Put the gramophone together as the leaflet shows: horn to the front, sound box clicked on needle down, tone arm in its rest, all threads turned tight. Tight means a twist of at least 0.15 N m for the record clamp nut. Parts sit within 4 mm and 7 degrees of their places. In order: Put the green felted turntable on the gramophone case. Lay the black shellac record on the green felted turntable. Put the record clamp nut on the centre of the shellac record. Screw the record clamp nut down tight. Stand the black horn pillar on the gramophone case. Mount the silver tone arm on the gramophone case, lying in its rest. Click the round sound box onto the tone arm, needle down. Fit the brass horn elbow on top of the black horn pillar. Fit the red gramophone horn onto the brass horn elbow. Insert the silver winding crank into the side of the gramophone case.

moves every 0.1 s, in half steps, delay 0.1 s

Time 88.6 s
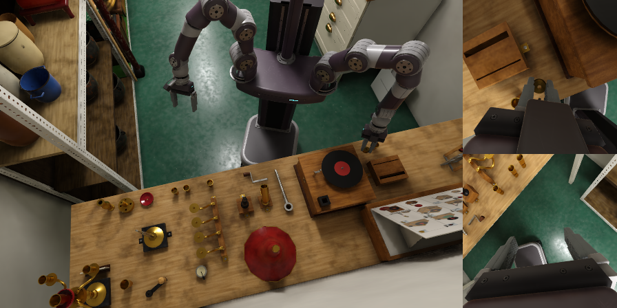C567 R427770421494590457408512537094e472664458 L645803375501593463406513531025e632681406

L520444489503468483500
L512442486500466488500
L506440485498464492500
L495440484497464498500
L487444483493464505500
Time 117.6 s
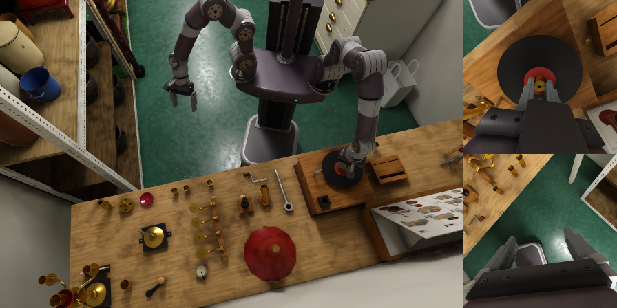C567 R427770421494590457408512537094e472664457 L605786348501600500577499436024e597678394

L504498500501610498500
L504498500501612498500
L504498500500610500500
L504498500501610498500
L504498500501610498500
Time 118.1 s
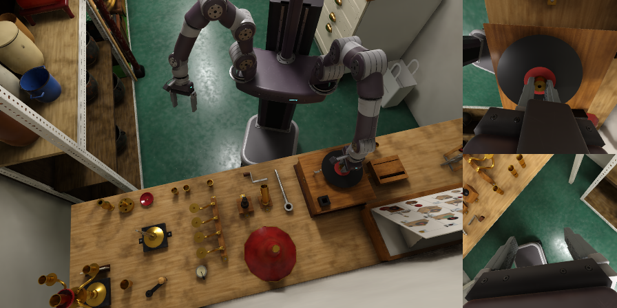C567 R427770421494590457408512537094e472664457 L605786348501600500488500401024e597678394

L504498500501610498500
L504498500503610499500
L504498500503612499500
L504498500501610498500
L504498500501610498500
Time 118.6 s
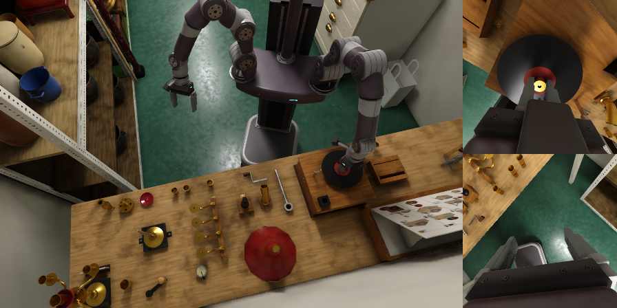C567 R427770421494590457408512537094e472664457 L605786348501600500410501456024e597678394

L504498500501610498500
L504498500501612498500
L504498500501612498500
L504498500501610498500
L504498500501610498500
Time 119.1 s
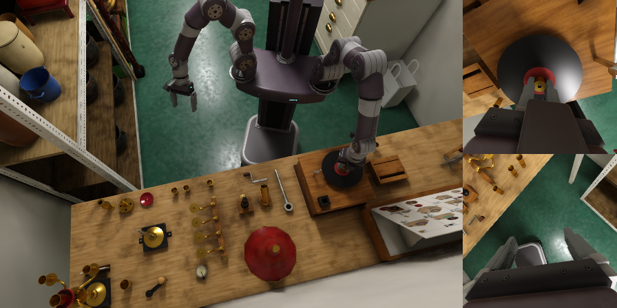C567 R427770421494590457408512537094e472664457 L605786348501600500414501551024e597678394

L504498500499610497500
L504498500499610497500
L504498500501610498500
L504498500501612498500
L504498500501612498500
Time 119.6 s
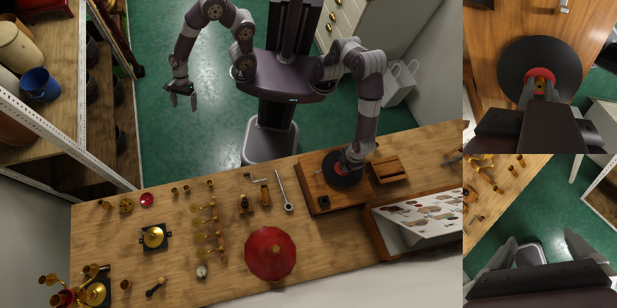C567 R427770421494590457408512537094e472664457 L605786348501600500496500600024e597678394

L504498500501604498500
L504498500500568500500
L502498501500528500500
hold
hold
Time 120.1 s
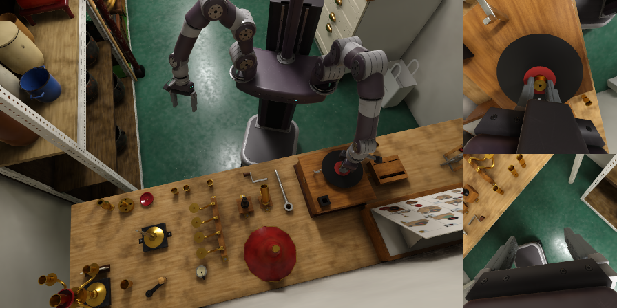C567 R427770421494590457408512537094e472664457 L605786347501600500543499590025e597678394

L501498503500502500519
hold
hold
L502498501
L502494501
L500474500
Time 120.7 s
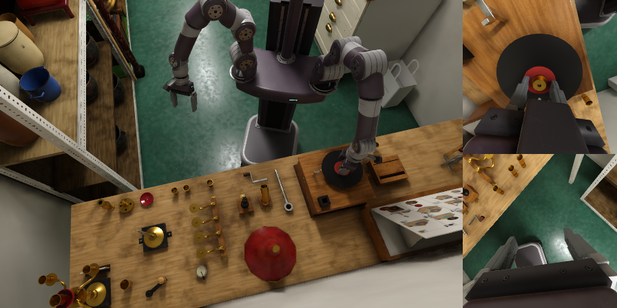C567 R427770421494590457408512537094e472664457 L605786347501600500544499590044e597678394

L496450500499496502500
L472440493498486503500
L448444487498476508500
L431452479496468511500
L425464478498466512503
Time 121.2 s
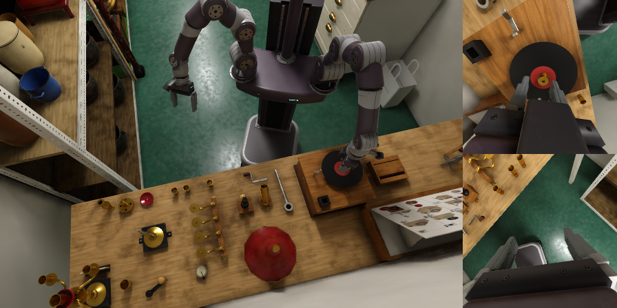C567 R427770421494590457408512537094e472664457 L598774345498600498533502594044e593672399

L419472477497466514500
L416478478497466514500
L415482479495464513500
L412486480495464513500
L409490478496466516500
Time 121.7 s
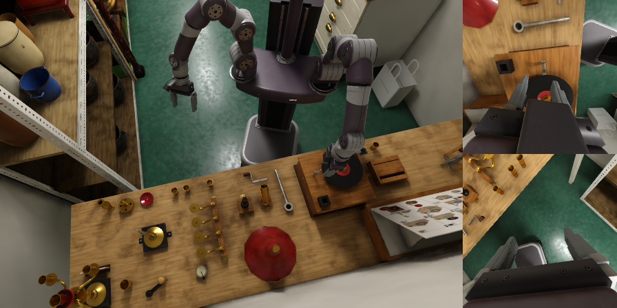C567 R427770421494590457408512537094e472664457 L576768339489599492501508600047e585671400

L406496479496466516503
L405502481497464514500
L404506483497464514500
L401510483494464515500
L400514482494466515500
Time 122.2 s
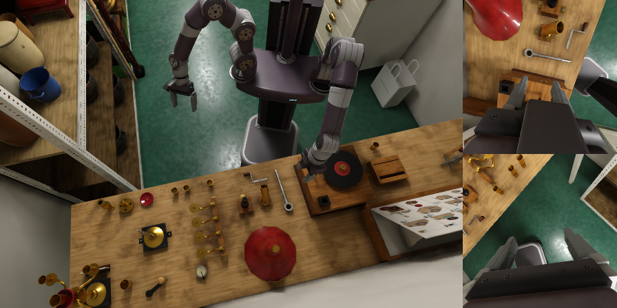C567 R427770421494590457408512537094e472664457 L551768333481597484468510594050e576674398

L400520482497466514500
L401524481497466514503
L402530479494464515500
L402534479494464515500
L403536480496464516500
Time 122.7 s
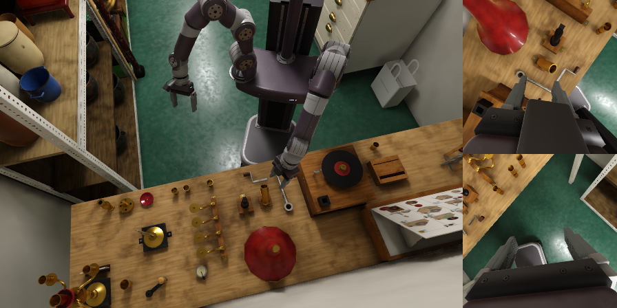C567 R427770421494590457408512537094e472664457 L525774327477594473439508579053e562682393

L408538480496466516500
L420540480495470513500
L431538479496472511503
L447530484497478510500
L463522488496484507500
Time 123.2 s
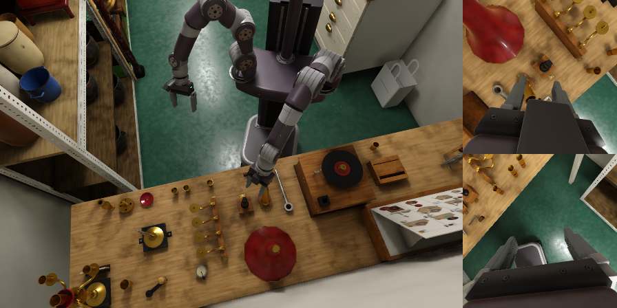C567 R427770421494590457408512537094e472664457 L503784321477590464419503559056e550695389

L481510494
L497502498
L502498501499500502500
hold
hold
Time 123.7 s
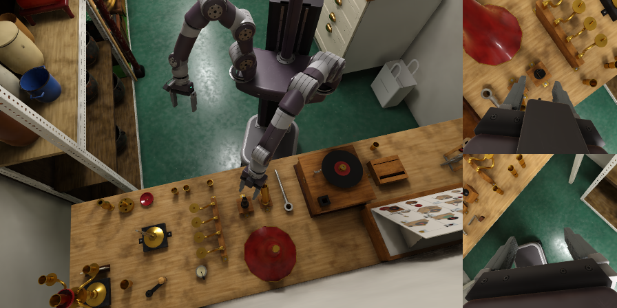C567 R427770421494590457408512537094e472664457 L500786320477589461416502554056e548697389

hold
hold
L498514495
L495530488
L491540483501500503500
L489540482501498503500
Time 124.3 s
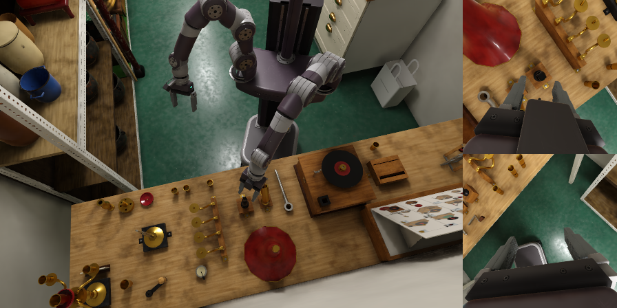C567 R427770421494590457408512537094e472664457 L498792317476589461416501554056e547703386

L491538483
L493532487
L496524491
L497518494
L498510496
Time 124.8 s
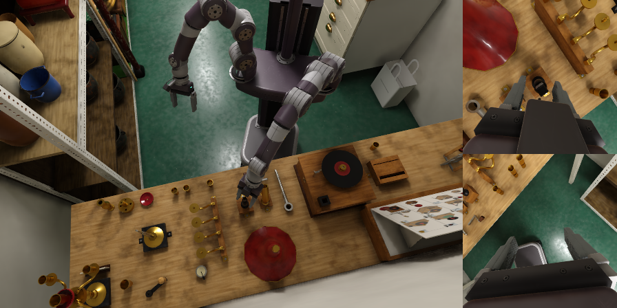C567 R427770421494590457408512537094e472664457 L496800314476589461416501554056e544712383

hold
hold
L503498502501500503460
L503498502501500503460
L504498500500500500460
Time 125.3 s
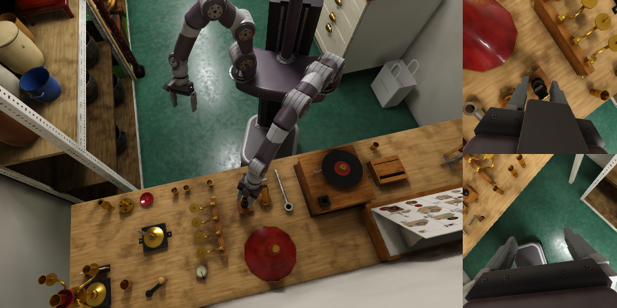C567 R427770421495590457408512537094e472664457 L496801313475589462416500554024e545712383

L502498501500500500490
L502498501500500500490
L502498501500500500490
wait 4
L502476501
L502452501
L502432501
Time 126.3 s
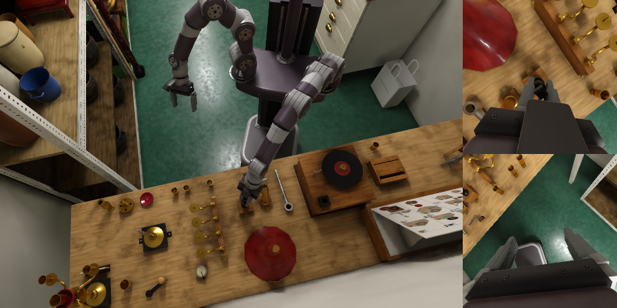C567 R427770420495590457408512537094e472664457 L496799313476589462416500554024e545710384

L507428504
L528422500
L554420498
L577424498
L590432500
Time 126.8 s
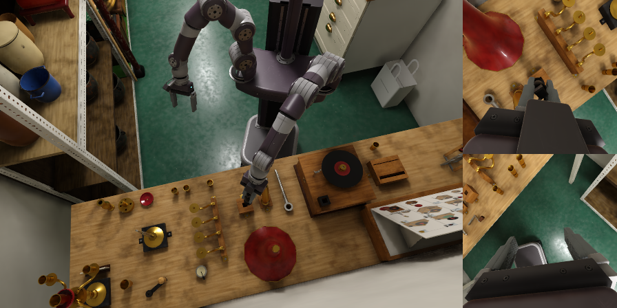C567 R427770421495590457408512537094e472664457 L503780313475589462416500554024e553694387

L596434501
L597434500
L598438501
L601444500
L606450500
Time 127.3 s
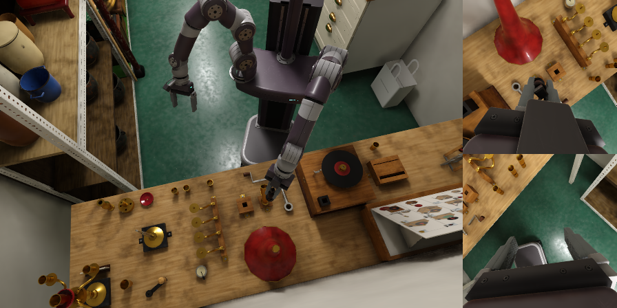C567 R427770421495590457408512537094e472664457 L528764313475589462416500554024e568680392

L607458498501502498500
L609468498
L613478495
L614490493
L612498492
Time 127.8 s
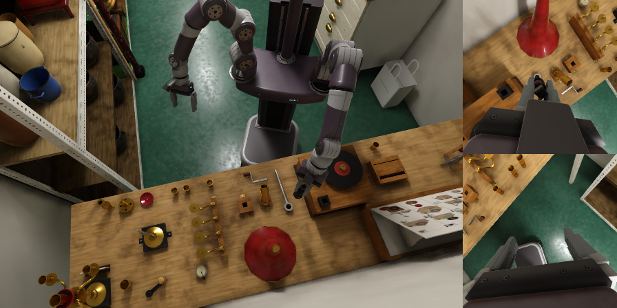C567 R427770421495590457408512537094e472664457 L556757313475590463416500555024e582674395

L601504493
L586508494
L567508495
L550506496
L528502500
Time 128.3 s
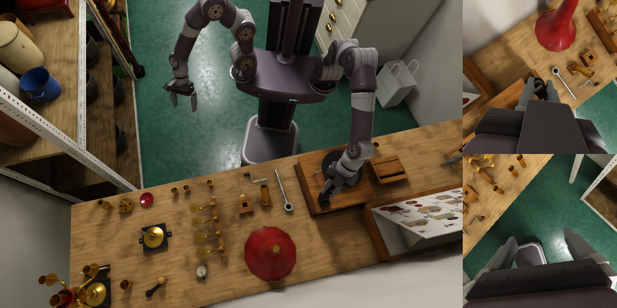C567 R427770421494590457408512537094e472664457 L578759311475590463416500555024e591675394

hold
hold
hold
hold
hold
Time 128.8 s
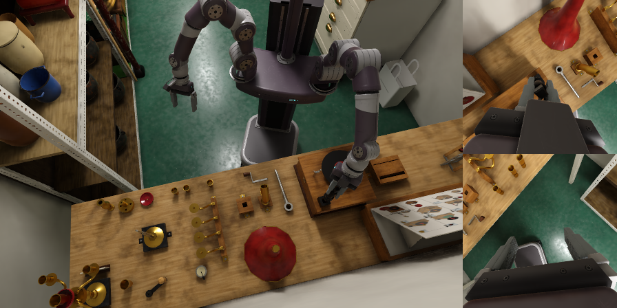C567 R427770421494590457408512537094e472664457 L580759311476590463416500555024e591675394

hold
L498510499
L497522498497498501500
L498524499
L501516503
L501512503
L500512504
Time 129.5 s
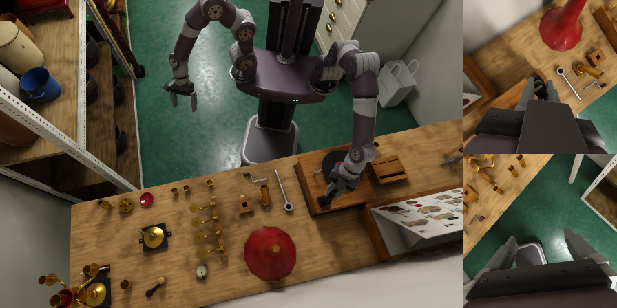C567 R427770421494590457408512537094e472664457 L579765310476589462416500554024e591678392

L501514503
L501516503
L501516503
L501514503
hold
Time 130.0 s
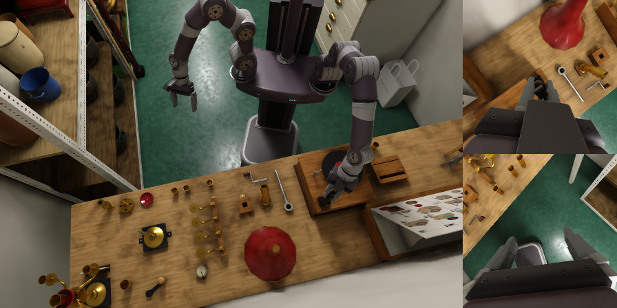C567 R427770421494590457408512537094e472664457 L579770310476589462416500554024e591680390

L502500504
hold
hold
L501500503500500500528
hold
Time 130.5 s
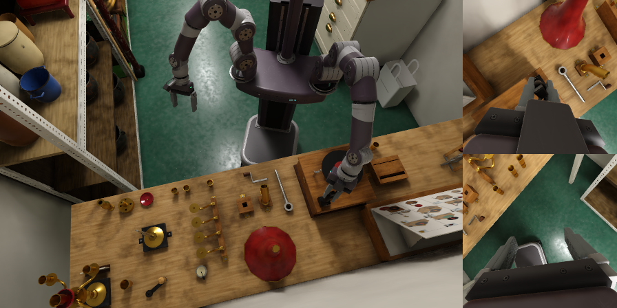C567 R427770421494590457408512537094e472664457 L579771310476589461416500554025e591680390

hold
hold
L503486506
L510462515
L513434521498498499500
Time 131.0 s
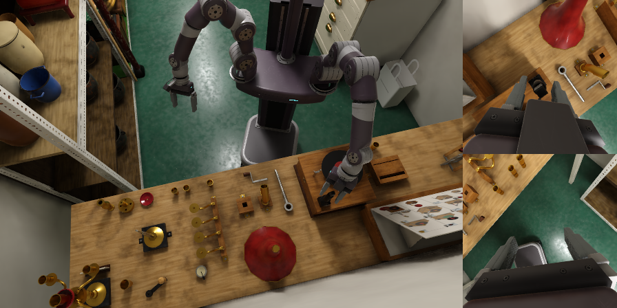C567 R427770420494590457408512537094e472664457 L580768311476589461416500554052e592678392

L510412519494496499500
L489404507486490497504
L461410492479480497500
L444434489479478500504
L444468498484482505500
